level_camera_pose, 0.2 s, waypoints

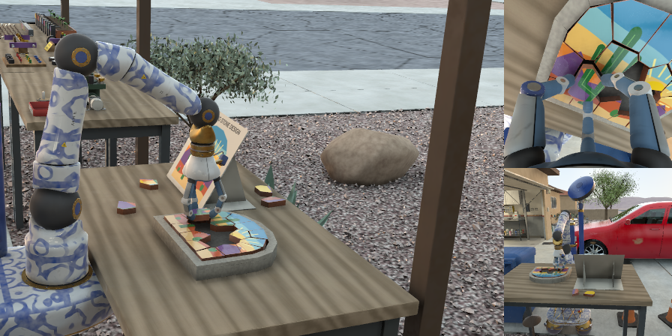R -93 639 1658, -1 100 -1, 45 0 -89, 44, tips 0 -30 146, 26 15 146, -26 15 146. Base. Camera 709, 2 30 95, 100 -6 0
R477660664499600499545500411044t500500500i500500500m500500500 B500500500

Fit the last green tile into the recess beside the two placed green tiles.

R477660665495600495545498411029t500517494i478488490m522488490 B500499500
